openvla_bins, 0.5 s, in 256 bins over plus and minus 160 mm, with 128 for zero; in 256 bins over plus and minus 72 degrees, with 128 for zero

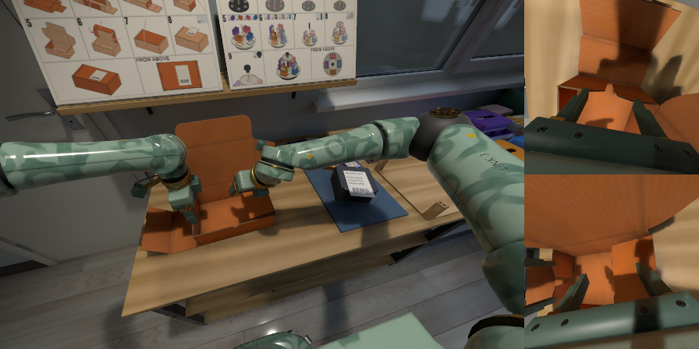R -49 45 541, -39 33 86, 88 -13 45, 82. L -205 98 517, -1 68 73, -27 -70 66, 76. Base. Head -14 46. Camera 530, 0 -70 -72

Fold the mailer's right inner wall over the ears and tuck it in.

132 142 150 136 145 124 119 128 128 128 128 128 128 177 128 128 128 128 128
